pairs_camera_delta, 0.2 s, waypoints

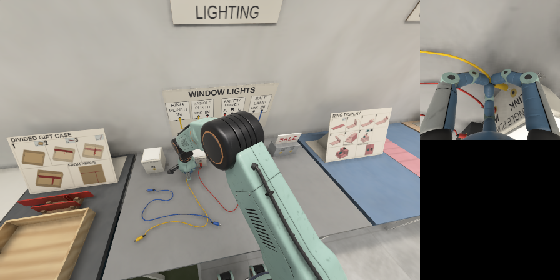R -118 187 786, -1 69 73, -18 -72 67, 4, tips 0 -10 132, 10 5 132, -9 4 133. Base. Head -9 43. Camera 705, 0 -73 -68

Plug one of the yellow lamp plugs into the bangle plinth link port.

position x=+0 y=+0 z=+0 rotation rx=+0.0 ry=+0.0 rz=+0.0 grip=-4 thumb thumb_x=+0 thumb_y=+1 thumb_z=-1 index index_x=-3 index_y=-1 index_z=-1 middle middle_x=+5 middle_y=-2 middle_z=-3 | head pan=-0.1 tilt=-0.1
